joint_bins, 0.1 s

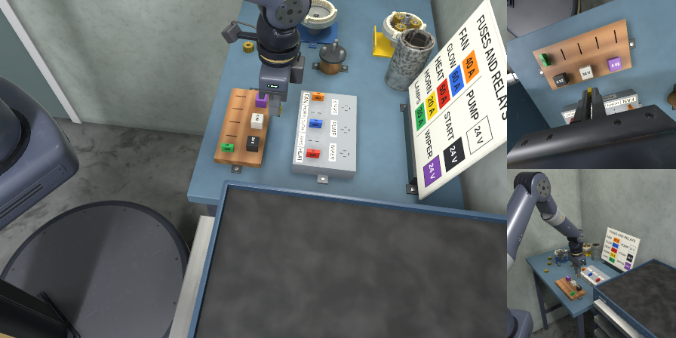R joints 33 53 80 0 48 24, 475 -273 73, -1 0 -100, 84 54 -1, 6. Torso joints 494. Base. Camera 86 -571 605, 40 37 -84, 66 -75 -1

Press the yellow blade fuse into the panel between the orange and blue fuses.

128 136 111 128 137 128 0 128 128 128 128
